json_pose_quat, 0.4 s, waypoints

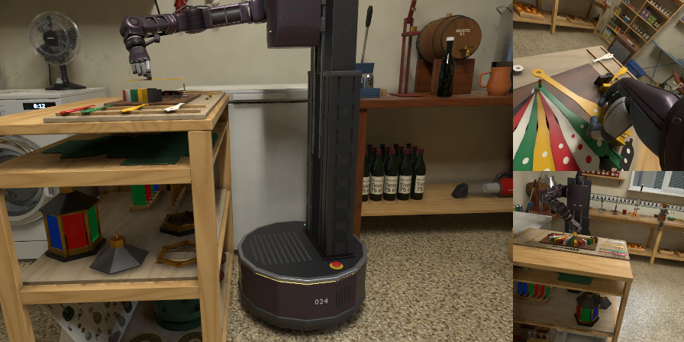R 533 25 911, -17 -2 -99, -14 99 0, 12, tips 14 21 91, 14 55 92, 5 37 58, -8 35 52, -17 34 47. Base. Camera 394 1331 944, -15 -95 -27, -99 17 -2
{"arm": {"position": [0.533, 0.025, 0.911], "rotation": [0.086, 0.070, -0.994, 0.006], "gripper": 0.012, "thumb": [0.014, 0.021, 0.091], "index": [0.014, 0.055, 0.092], "middle": [0.005, 0.037, 0.058], "ring": [-0.008, 0.035, 0.052], "little": [-0.017, 0.034, 0.047]}, "base": [0.000, 0.000, 0.000]}

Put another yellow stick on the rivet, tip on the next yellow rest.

{"arm": {"position": [0.533, 0.026, 0.905], "rotation": [0.084, 0.069, -0.994, 0.006], "gripper": 0.009, "thumb": [0.014, 0.023, 0.090], "index": [0.015, 0.050, 0.092], "middle": [0.005, 0.037, 0.059], "ring": [-0.008, 0.035, 0.051]}}
